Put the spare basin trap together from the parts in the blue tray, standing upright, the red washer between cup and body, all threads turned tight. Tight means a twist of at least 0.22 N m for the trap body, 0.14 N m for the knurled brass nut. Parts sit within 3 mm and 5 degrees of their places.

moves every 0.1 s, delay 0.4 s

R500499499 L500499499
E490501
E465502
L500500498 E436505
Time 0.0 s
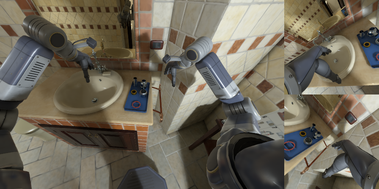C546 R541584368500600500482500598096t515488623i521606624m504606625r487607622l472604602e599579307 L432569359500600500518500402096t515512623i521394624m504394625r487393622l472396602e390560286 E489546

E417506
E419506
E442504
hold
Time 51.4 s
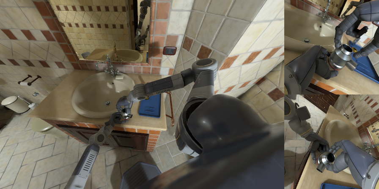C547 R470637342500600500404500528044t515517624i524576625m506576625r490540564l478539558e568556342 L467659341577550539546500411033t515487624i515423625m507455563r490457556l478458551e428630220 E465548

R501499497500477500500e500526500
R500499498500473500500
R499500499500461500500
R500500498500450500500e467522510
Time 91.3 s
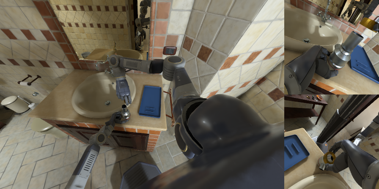C547 R476617349500600500535500406043t515516625i524575625m506575625r490542556l478541551e533557348 L468659341577550539545500411033t515486624i516421625m506455563r490458556l478459551e429630219 E465548

R501509499
hold
R501500499500500500500
hold
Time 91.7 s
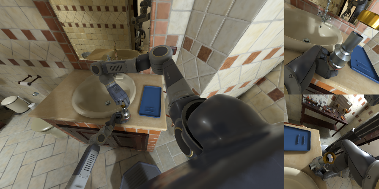C547 R471618342500600501575500434043t515516625i524575625m506575625r490542556l478541551e520549346 L468659341577550539546500411033t515486624i516421625m506455563r490458556l478459551e429630220 E465548

hold
Rt501516497i499492499m500492498
Rt501517497e499508501
Re502513501
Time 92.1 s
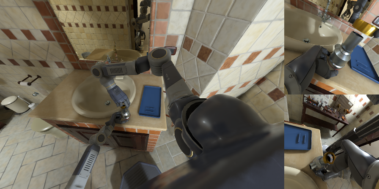C547 R471620342500600500576500435043t516516625i524575625m506575626r490543556l478541551e520551346 L468659341577550539546500411033t515486624i516421625m506455563r490458556l478459551e429630220 E465548

Ri499491498e501516501 Le499501501
R500503498
R499507499499500501500e500512501
R500510498e499513500
R500509498
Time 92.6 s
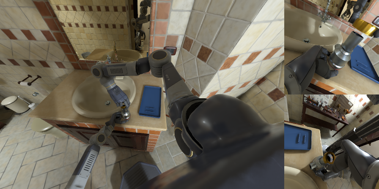C547 R471620342500600500576500434043t516517625i524575626m506575626r490543556l478541551e520553347 L468659341577550539546500411033t516486624i515421625m506455563r490458556l478459551e429630220 E465548

R500509499
R501509499
R501510499
R501512499
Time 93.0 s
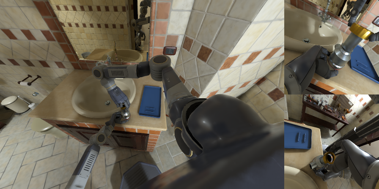C547 R470623342499600499576500435043t516517625i524575625m506575626r490543556l478541551e521559347 L468659341577550539546500411033t516486624i515421625m506455563r490458556l478459551e429630220 E465548

R500514498
R501515498
R501512498t500517497
R501508499
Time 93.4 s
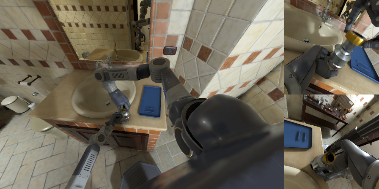C547 R471627342499600499576500435043t516517625i524575625m506575626r490543556l478541551e521562347 L468659341577550539546500411033t516486624i515421625m506455563r490458556l478459551e429630220 E465548

R500504499
R500502499500502500500
R500500498500515500500e506501501
R501500498501532500500
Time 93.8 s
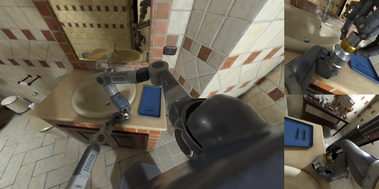C547 R471634342499600499576500435043t516517625i524575625m506575626r490543556l478541551e520565346 L468659341577550539546500411033t516486624i515421625m506455563r490458556l478459551e429630220 E465548

R501501499501546500500e532509503
R501501498500555501500e542510503
R501501498500559501500
R500501498500559501500e556511496
